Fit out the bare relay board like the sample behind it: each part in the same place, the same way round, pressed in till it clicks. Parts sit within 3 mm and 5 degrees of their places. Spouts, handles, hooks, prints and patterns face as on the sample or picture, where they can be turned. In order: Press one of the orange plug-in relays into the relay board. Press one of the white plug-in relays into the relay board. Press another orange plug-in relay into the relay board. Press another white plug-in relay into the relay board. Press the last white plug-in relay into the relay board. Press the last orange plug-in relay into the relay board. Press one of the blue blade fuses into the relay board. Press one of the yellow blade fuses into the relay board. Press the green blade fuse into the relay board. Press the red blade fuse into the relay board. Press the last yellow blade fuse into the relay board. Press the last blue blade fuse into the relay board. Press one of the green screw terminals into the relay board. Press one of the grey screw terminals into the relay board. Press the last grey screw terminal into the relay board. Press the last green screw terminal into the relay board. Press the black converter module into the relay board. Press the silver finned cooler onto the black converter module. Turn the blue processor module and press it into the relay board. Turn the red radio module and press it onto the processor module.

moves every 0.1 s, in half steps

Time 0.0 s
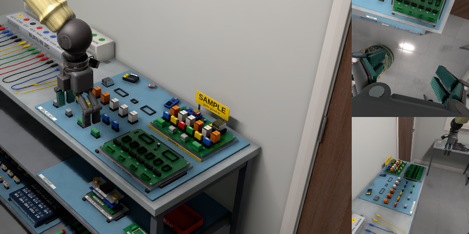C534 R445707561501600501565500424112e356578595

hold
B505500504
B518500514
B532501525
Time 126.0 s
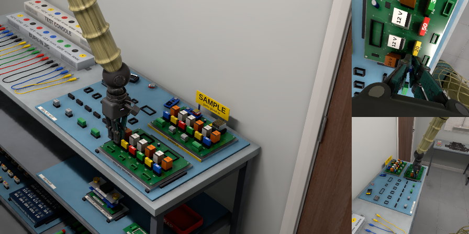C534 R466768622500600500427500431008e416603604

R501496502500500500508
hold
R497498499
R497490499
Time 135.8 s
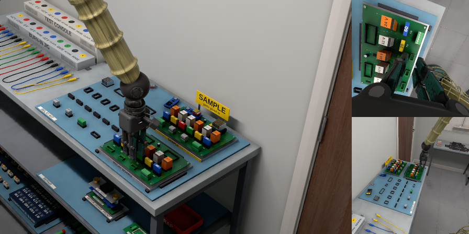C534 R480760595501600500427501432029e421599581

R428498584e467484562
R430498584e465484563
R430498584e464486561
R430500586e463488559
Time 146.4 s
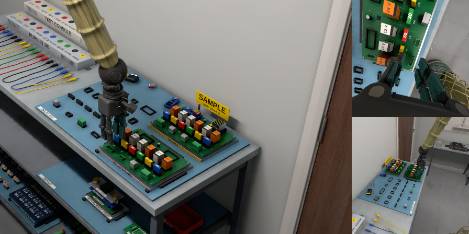C534 R464760613500600500427500432035e411595598

R428500586e458490561
R428500586
R426498585
R428498586
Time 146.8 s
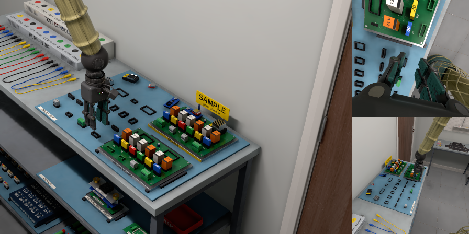C534 R446760633500600500427500432035e400593612

R428500586
R428500586
R428500586
R428498586
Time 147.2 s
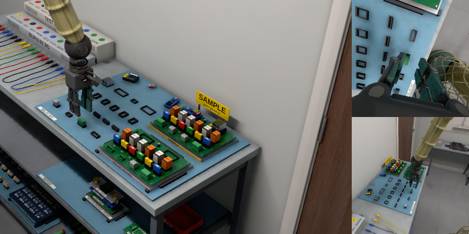C534 R430760651500600500427500432035e387593626

R428498586
R428498586e444504547
R430500584
R433502580
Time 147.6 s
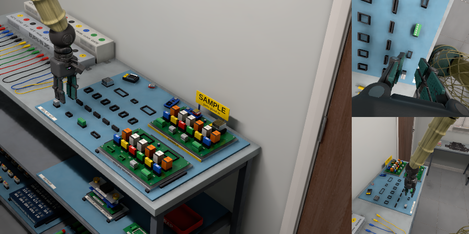C534 R415760670500600499427500432035e374594638

R441506569
R455510554
R473514533
R490518514
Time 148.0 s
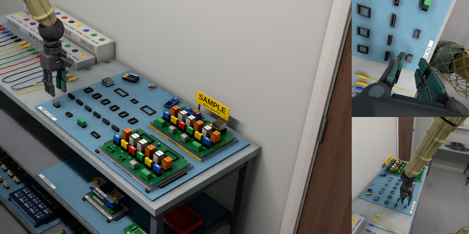C534 R404762681500600499427500432035e365597645

R497516503
R500510500
R500504500
hold
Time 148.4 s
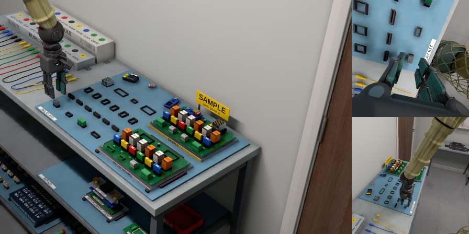C534 R404764682500600500427500432035e366599646

hold
hold
hold
R500520500500498500500
R500538500
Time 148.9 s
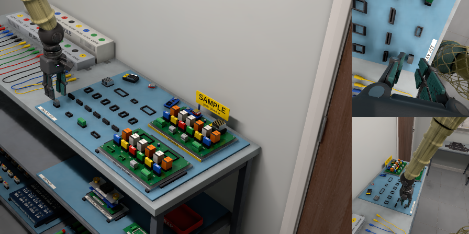C534 R404767682500600500427500431035e367600647

R500544500500498500500
R500534500
R499520498
R499510498
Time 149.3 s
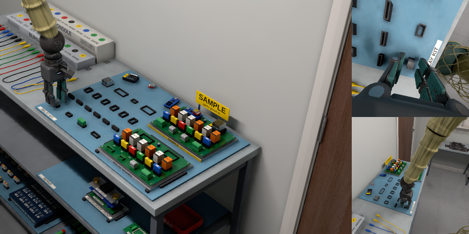C534 R404773682500600500428500431035e371605650

hold
hold
R498500501500500500465
R498500501
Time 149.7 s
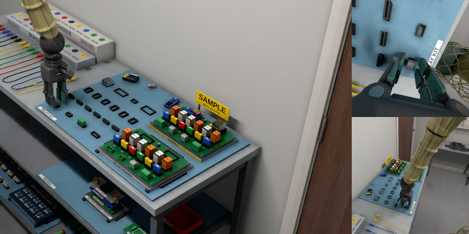C534 R404774682500600500428500431029e371605650

hold
hold
R500496500
R500478500
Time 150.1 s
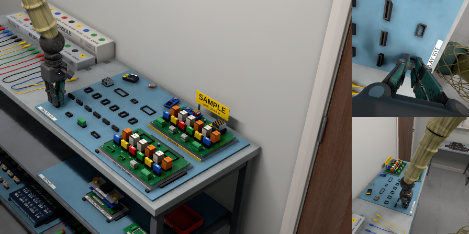C534 R404773682500600500428500431014e371605650

R500458500
R502440495
R508432487
R525446468
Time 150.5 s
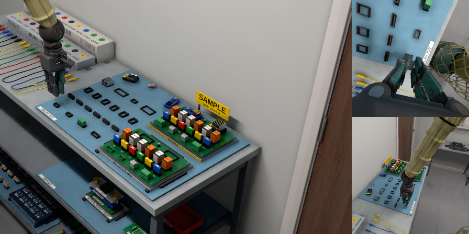C534 R406760680500600500428500431014e366597645

R544466449e529472454
R559486431e553482450
R566496422e560488452
R569500417e560494452
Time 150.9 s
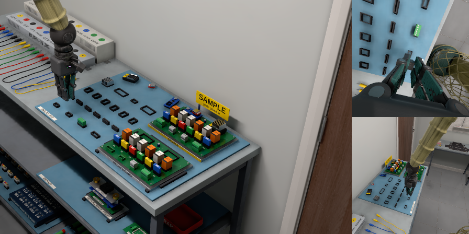C534 R419758665499600501428500431014e376592634

R567500418e557496451
R567500418e554496449
R569500417e553498450
R567500418e552500448
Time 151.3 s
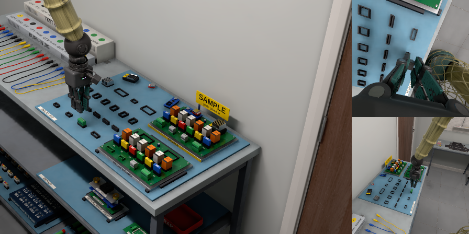C534 R433758647499600501428500431014e389591622

R567500420e549500447
R567498420e549502445
R567500420e546504444
R567500418e544504444
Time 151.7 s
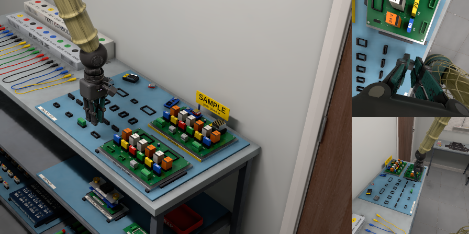C534 R448758630500600501428500431014e401592609

R567500418e542506445
R567498420e540508444
R567500420e538510445
R562504423e539512446
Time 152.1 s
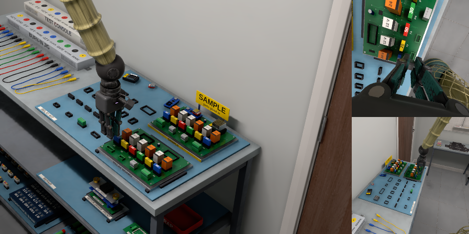C534 R463758612500600501428500431014e410593596

R557508432e537516453
R542518450e532520470
R527524467e528522484
R512524485e520518497
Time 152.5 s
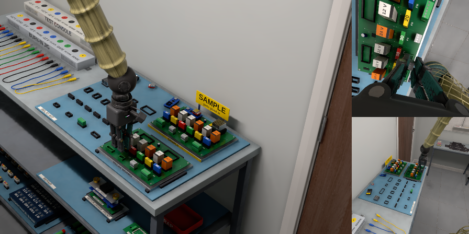C534 R471762602500600500428500431014e417598588

R503518497e513514502
R498512501e506508504
Re503504501
hold
R498500501
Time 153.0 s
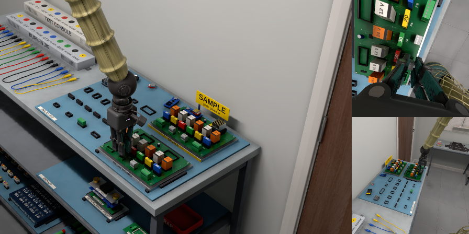C534 R472764602500600500428500431014e419600588

hold
hold
hold
R501510502500502500500
R501522502
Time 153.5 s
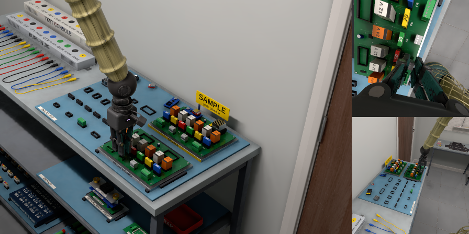C534 R471765602500600500427500431014e420600589

R499522504
R498512507
R495508504
R494508500
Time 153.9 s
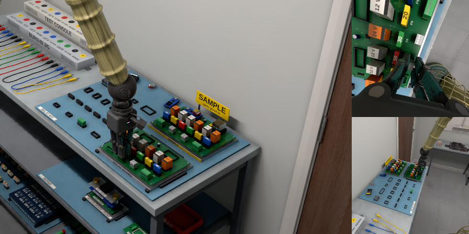C534 R471767603500600500427500432014e421602590

R496508495
R500510494
R503510497
R505504502
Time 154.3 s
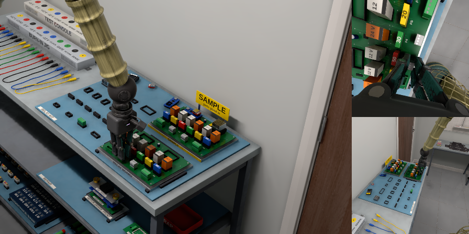C534 R471769602500600501427500432014e422603589

R503508503
R499518503
R498528501
R498536501
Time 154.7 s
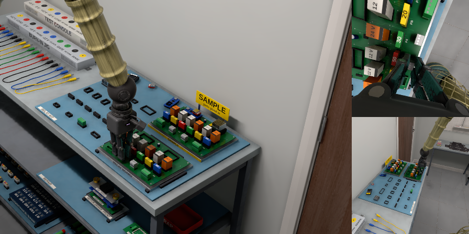C534 R471769602501600500427500432014e422603590

R500536500
hold
hold
R500518500
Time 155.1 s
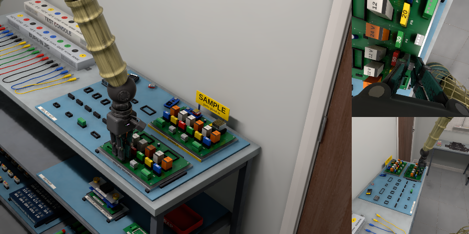C534 R471769602501600500427501432014e423604590

R500500500
R500496500
hold
R501494502
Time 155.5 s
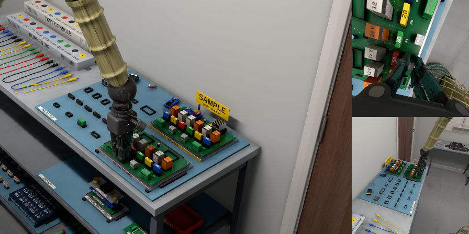C534 R471769602500600500427500432014e422603589

hold
hold
R501494502500500500510
R501494502500500500508
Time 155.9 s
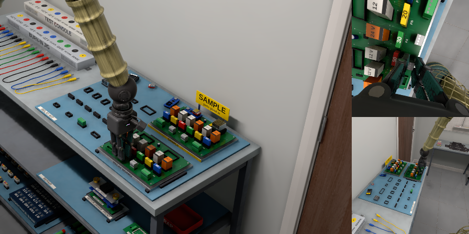C534 R472769602500600500427500432023e422603589

hold
hold
R498490501
R498472501
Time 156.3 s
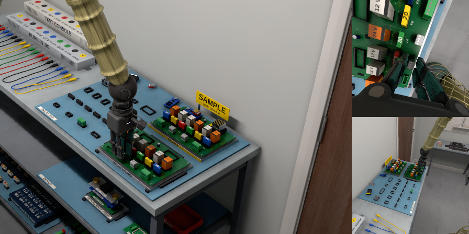C534 R472767603500600500427500432022e421602589

R494462506
R485462518
R469472538500500500513
R452484563
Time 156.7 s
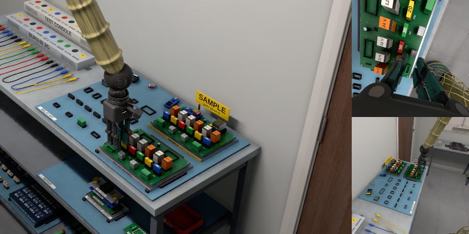C534 R467760608500600500427500432032e415596591

R440494578e462486555
R434496584e460490561
R432498585e458492563
R435500586e458494561
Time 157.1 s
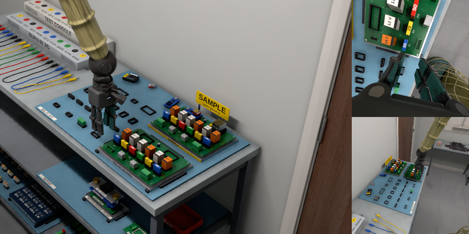C534 R455759624500600500427500432035e406594605

R435500586500500500500e457496559
R434500584
R435500582
R440502576
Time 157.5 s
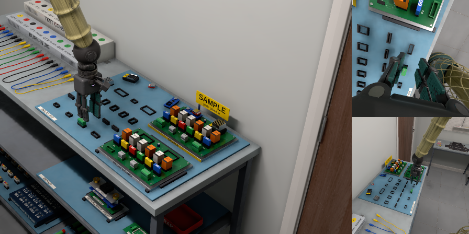C534 R439760644501600499427500432035e396593618

R450506564
R464512548
R479516531
R491516511
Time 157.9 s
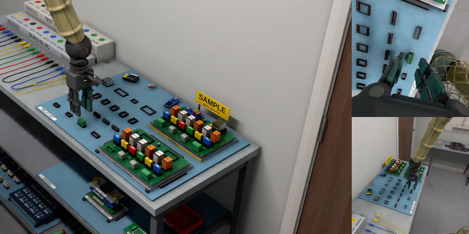C534 R432762653500600499427500432035e390595627

R499514503
R500510500
hold
hold
hold
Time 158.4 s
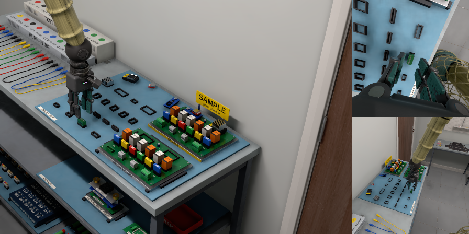C534 R432764653500600500427500432035e391597628

R499520498
R499538498
R498544501
R499534503
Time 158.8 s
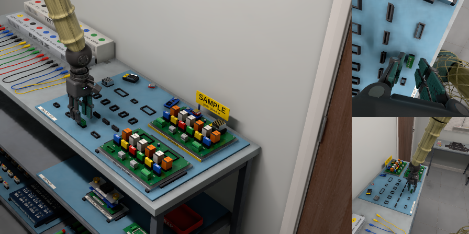C534 R432771653500600500427500432035e395601630

R498522501
R499512498
hold
hold
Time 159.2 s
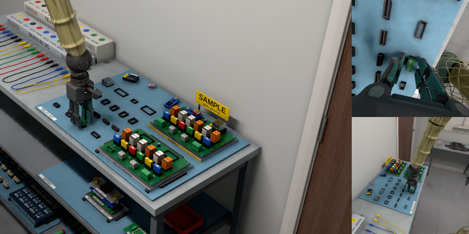C534 R432774653500600500427500432035e397604631

R498498501500500500465
hold
hold
hold
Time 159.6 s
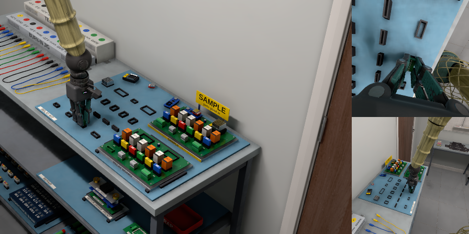C534 R432774653500600500427500432014e397604631

hold
hold
R500496500
R500478500
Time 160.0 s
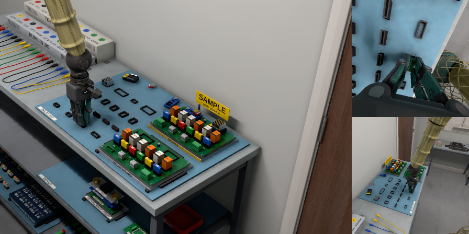C534 R432773653500600500427500432014e397603631

R500456500
R502438495
R510432486
R526446464
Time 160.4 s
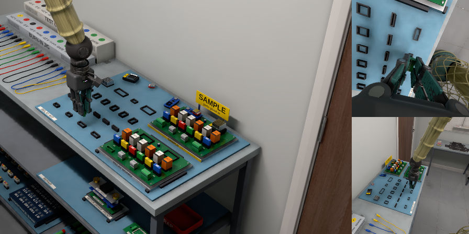C534 R433760651500600500427500431014e391595626

R543468441e521476444
R556488423e544490436
R562498415
R563500413
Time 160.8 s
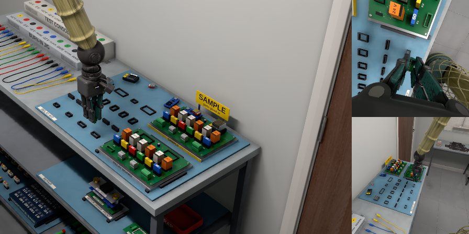C534 R446758634500600501427500431014e398592613

R563498413
R560502416
R555508422
R543518441
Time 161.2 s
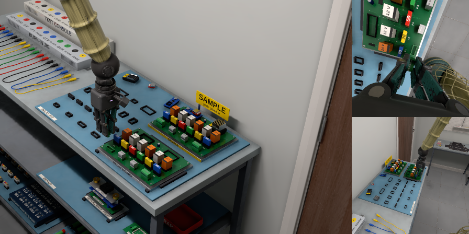C534 R458759617500600501427500432014e408593600

R527524463
R513524483
R502518495
R498512501
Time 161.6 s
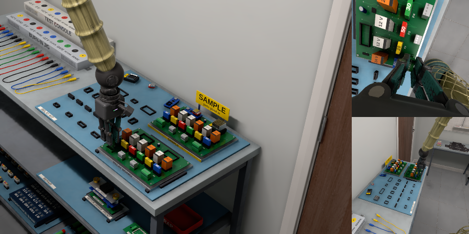C534 R461764613500600500427500432014e413597597

R498506501
hold
hold
hold
R499512503
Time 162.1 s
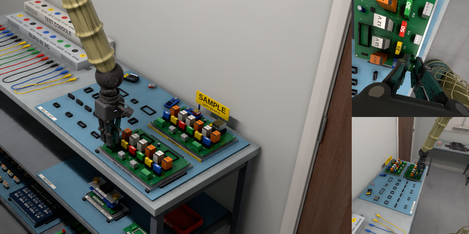C534 R461764613500600500427500432014e414597598

R499524503
R499522504
R500512506
R495508504
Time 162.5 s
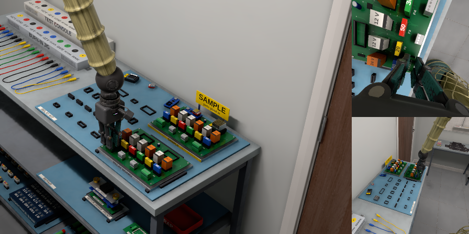C534 R461767614500600500427500432014e416600599

R494508500
R496508495
R500508494
R503508497
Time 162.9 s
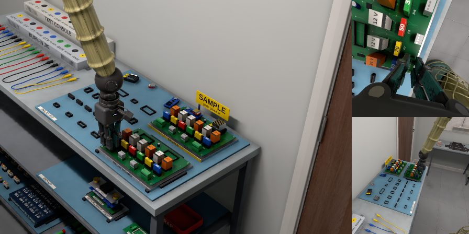C534 R461768613500600500427501432014e416600598

R505506502
R503510503
R499516503499498498500
R498526501
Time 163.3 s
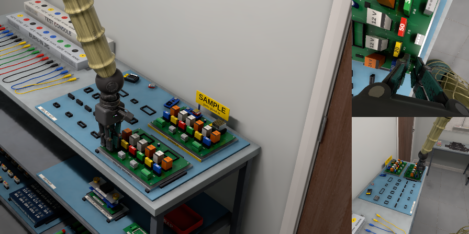C534 R461769613500600500427500431014e417601599

R498534501
hold
R500534500
hold
hold
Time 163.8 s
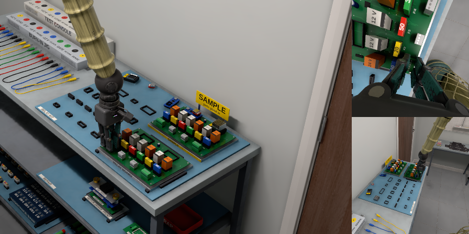C534 R461769613501600500427500431014e417602599

R500516500
R500500500
R500496500
R499494503
